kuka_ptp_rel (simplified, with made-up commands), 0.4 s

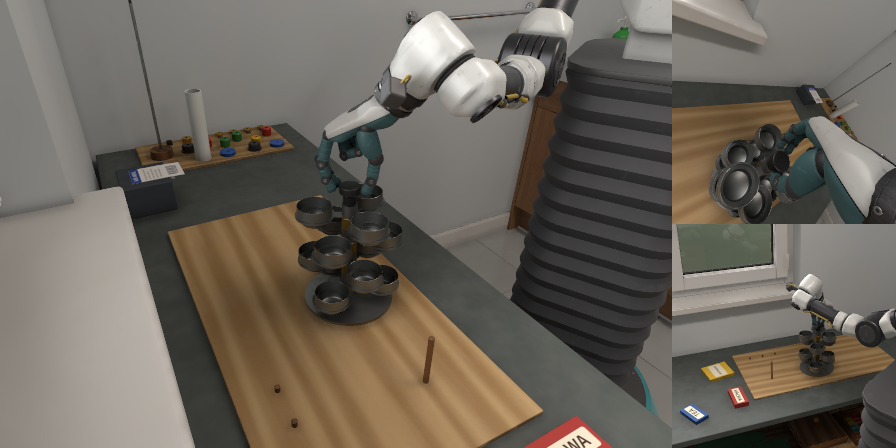R joints 47 0 54 -36 -93 75, 605 -336 1005, 0 0 -100, 18 -98 0, 36, tips 14 21 124, 24 72 126, 6 72 125, -11 42 57, -22 41 52. Torso joints 446. Base. Camera 1136 -1 1320, -71 -48 -52, -56 83 0

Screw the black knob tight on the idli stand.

PTP_REL {A1 -9.95, A2 6.01, A3 20.64, A4 22.01, A5 10.58, A6 -41.47}
GRIP(37.2)
SET_index({index_x 0.0, index_y 0.9, index_z 0.0})
SET_ring({ring_x 0.7, ring_y -1.0, ring_z 4.9})
SET_little({little_x 0.5, little_y -0.6, little_z 4.2})
